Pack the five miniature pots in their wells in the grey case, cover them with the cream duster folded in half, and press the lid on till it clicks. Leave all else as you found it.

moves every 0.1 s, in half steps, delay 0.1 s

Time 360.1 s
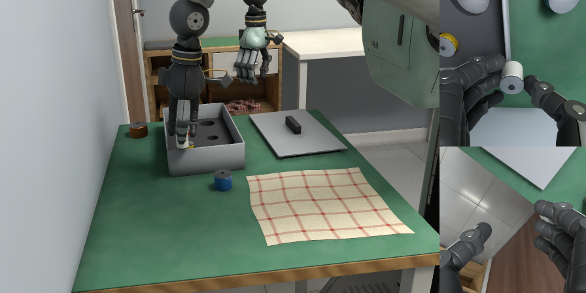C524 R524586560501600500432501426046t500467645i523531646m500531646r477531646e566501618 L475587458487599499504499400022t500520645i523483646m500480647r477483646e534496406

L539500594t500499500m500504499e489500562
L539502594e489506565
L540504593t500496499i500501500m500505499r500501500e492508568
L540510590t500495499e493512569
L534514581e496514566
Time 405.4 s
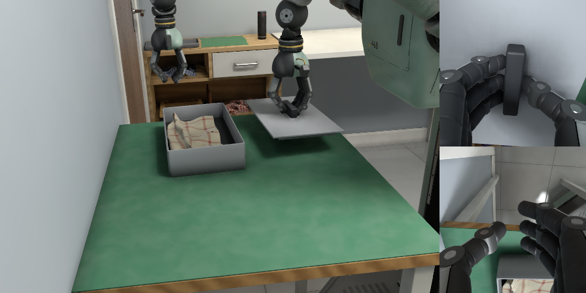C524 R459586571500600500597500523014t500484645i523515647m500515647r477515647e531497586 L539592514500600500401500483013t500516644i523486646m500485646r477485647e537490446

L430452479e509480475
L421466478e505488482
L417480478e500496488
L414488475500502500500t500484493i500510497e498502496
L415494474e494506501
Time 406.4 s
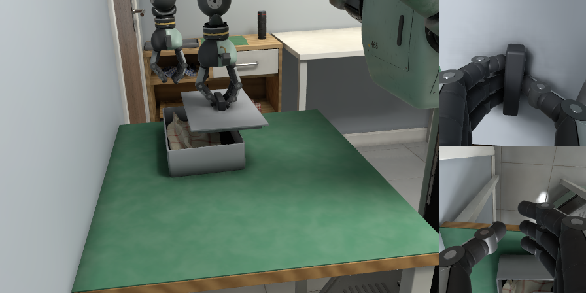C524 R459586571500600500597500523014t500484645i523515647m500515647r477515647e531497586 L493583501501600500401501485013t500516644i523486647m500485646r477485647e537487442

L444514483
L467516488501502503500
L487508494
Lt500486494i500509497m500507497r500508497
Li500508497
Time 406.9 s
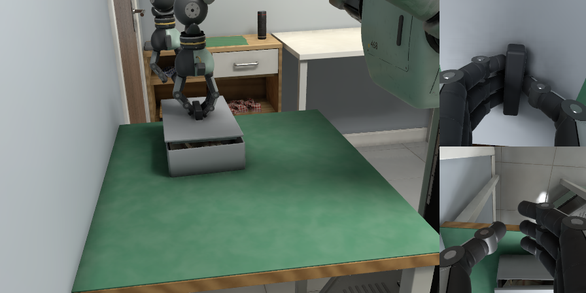C524 R459586571500600500597500523014t500484645i523515647m500515647r477515647e531497586 L481587498500600500401500486013t500516644i523486647m500486647r477486647e535493445

hold
L504498498t500487495
L504500498496498502500
L505502496493498503500
L506504499
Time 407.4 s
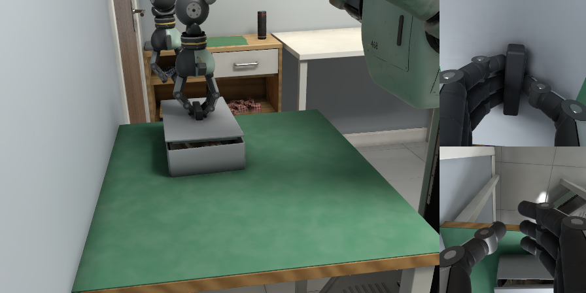C524 R459586571500600500597500523014t500484645i523515647m500515647r477515647e531497586 L482587498499600498401499485013t500516645i523486647m500486646r477486647e535493446

L507504500499500502500
L508504503
L507502504501500498500
L503504502503500495500
L503506499504500493500
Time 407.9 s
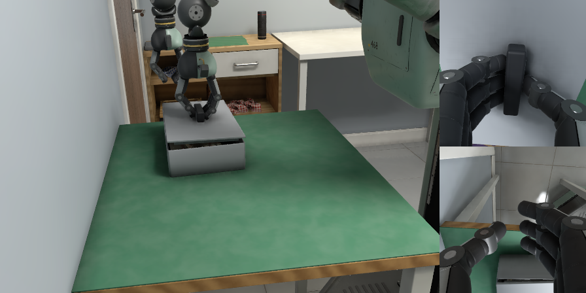C524 R459586571500600500597500523014t500484645i523515647m500515647r477515647e531497586 L482589499499600497401499485013t500517645i523486647m500486646r477486647e535493447

L504508498503500495500
L502512497502500497500
L502520497
L502524497503500499500
L502534497
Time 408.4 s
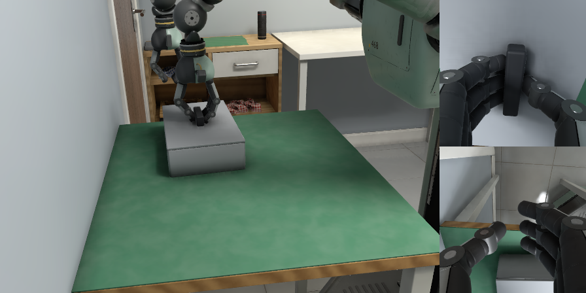C524 R459585571500600500597500523014t500484645i523515647m500515647r477515647e531497586 L482591498502600500401502484013t500516644i523486647m500485646r477485646e534496447

L502542497t500485494i500509497
L504542498t500484493i500510497m500509497r500509497
L504540498t500482492i500511497m500510497r500511497
L504526498t500480491i500512496m500511496r500512496
L504510498t500478490i500513496m500512496
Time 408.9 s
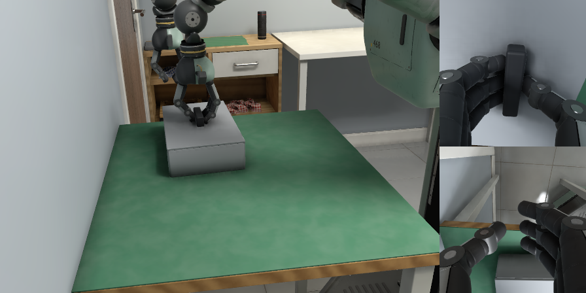C524 R460586571500600500597500523014t500484645i523515647m500515647r477515647e531497586 L482592498501600500401501484012t500516643i523486646m500485646r477485646e533497446

L504498498
L506488499
L506486499
hold
Lt500480491i500512496m500510496r500511496
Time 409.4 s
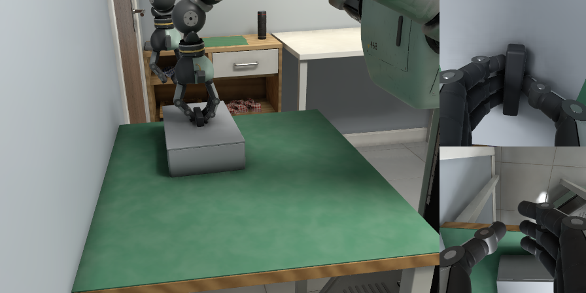C524 R459586571500600500597500523014t500484645i523515647m500515647r477515647e531497586 L482591498503600500401503485012t500516644i523486647m500486646r477486646e534496446

hold
Lt500482492i500511496m500509496r500510496
L502492497t500486495i500508497m500507498r500507498
L502494497t500495498i500503499m500502499r500503499
L502496497t500501500i500499500m500499500r500499500
L502498497
Li500499500
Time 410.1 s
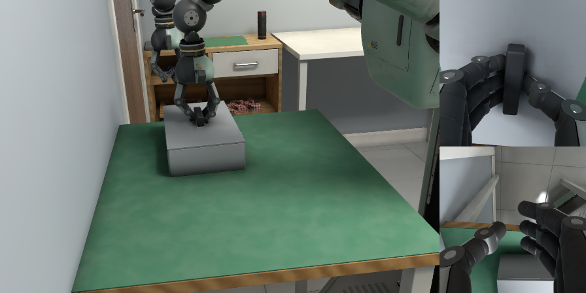C524 R459586571500600500597500523014t500484645i523515647m500515647r477515647e531497586 L482591499503600500401503485014t500517645i523485647m500485647r477485647e534496446

Lt500501499m500499499r500499499
L504498498t500503499i500497499m500497499r500497499
L504496498t500508500i500493500m500493500r500492500
L504492498t500503500i500498499m500498500r500498500
L504480498t500504501i500496500m500497501r500497501
L504464498t500506500i500495499m500495500r500496500
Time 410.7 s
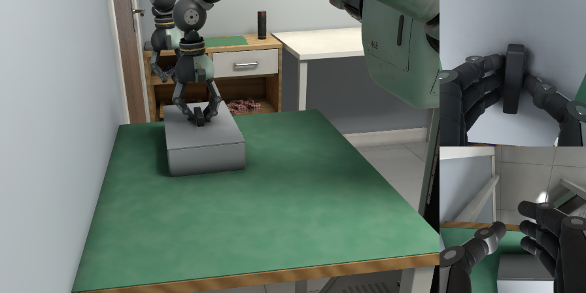C524 R459586571500600500597500523014t500484645i523515647m500515647r477515647e531497586 L482590498503600500401503485025t500522644i523479647m500479646r477479647e534495446

L514440500t500509500i500491500m500491500r500492500
L531424503t500512500i500489500m500489500r500489500
L558428506t500513500i500488500m500488500r500488500e530448491
L578448508t500513500i500488500m500488500r500488500
L571464505t500513500i500488500m500488500r500488500
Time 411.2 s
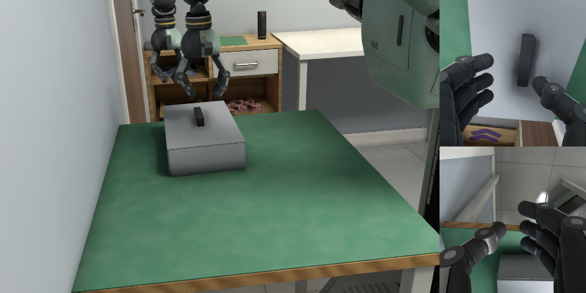C524 R459586571500600500597500523014t500484645i523515647m500515647r477515647e531497586 L488575499502600500401502485046t500533645i523469647m500469646r477469647e539485444

L547478504t500508500
L525490502
hold
hold
hold
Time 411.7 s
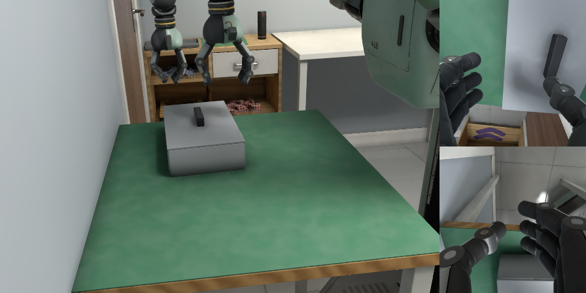C524 R459586571500600500597500523014t500484645i523515647m500515647r477515647e531497586 L499569501502600500401503484068t500544645i523458647m500458646r477458647e542480439

hold
hold
hold
hold
hold
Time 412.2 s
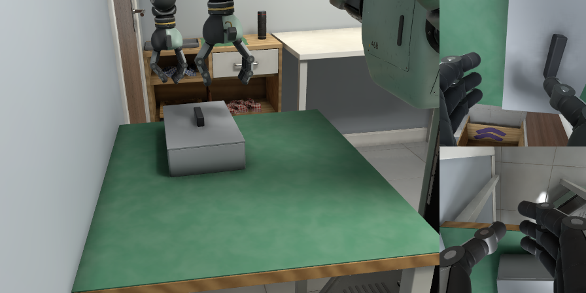C524 R459586571500600500597500523014t500484645i523515647m500515647r477515647e531497586 L499569501503600500401503484069t500544645i523458647m500458646r477457647e542480439

hold
hold
hold
hold
hold
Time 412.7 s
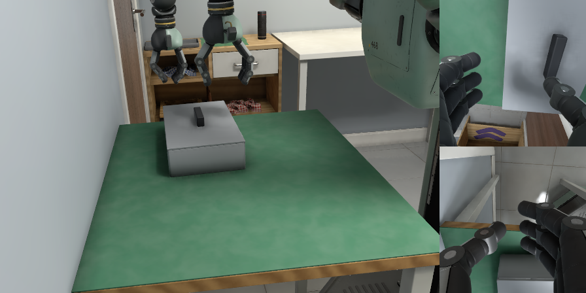C524 R459586571500600500597500523014t500484645i523515647m500515647r477515647e531497586 L499570501503600500401503485069t500544645i523458647m500458646r477457647e542480439

done
